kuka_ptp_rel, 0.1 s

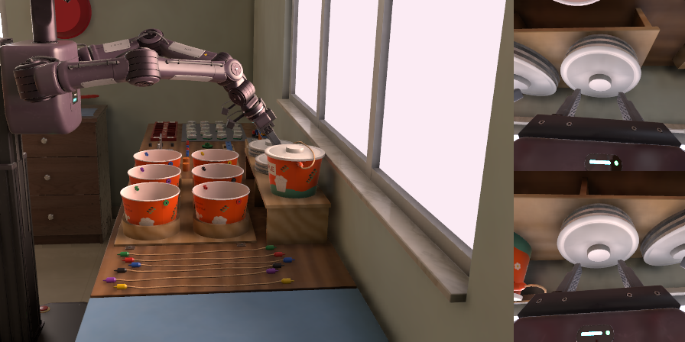R joints 100 8 -111 46 -53 1 126, 781 -88 204, 57 7 -82, -11 99 0, 68. L joints 106 11 -124 54 -46 7 136, 774 113 205, 57 -6 -82, 10 99 0, 68. Torso joints 702. Base. Camera 518 -1900 644, 10 95 -28, 99 -10 2

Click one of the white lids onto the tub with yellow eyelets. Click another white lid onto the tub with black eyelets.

R: PTP_REL {A1 -1.17, A2 -1.44, A3 -0.39, A4 -3.00, A5 0.72, A6 0.78, A7 -0.97}
L: PTP_REL {A1 -1.53, A2 -1.51, A3 -0.28, A4 -3.19, A5 0.33, A6 0.66, A7 -0.38}
